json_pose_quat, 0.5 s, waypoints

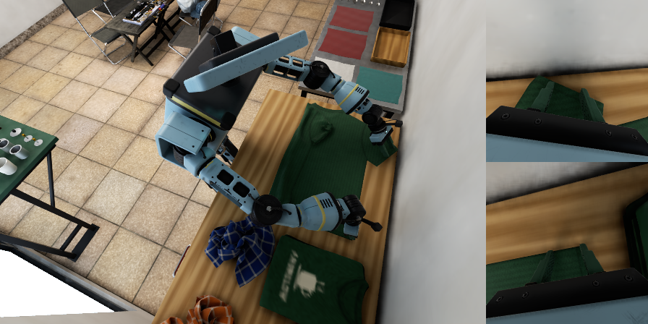R 706 -197 828, 34 0 -94, 2 -100 1, 49. L 788 245 838, 67 -24 -70, -33 -94 1, 50. Base. Camera 439 -593 1852, -24 45 -86, 92 38 -5
{"right": {"position": [0.706, -0.197, 0.828], "rotation": [0.002, 0.985, 0.008, 0.172], "gripper": 0.049}, "left": {"position": [0.788, 0.245, 0.838], "rotation": [0.069, 0.910, -0.155, 0.379], "gripper": 0.050}, "base": [0.000, 0.000, 0.000]}

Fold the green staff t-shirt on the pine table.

{"right": {"position": [0.705, -0.196, 0.813]}, "left": {"position": [0.788, 0.245, 0.822]}}
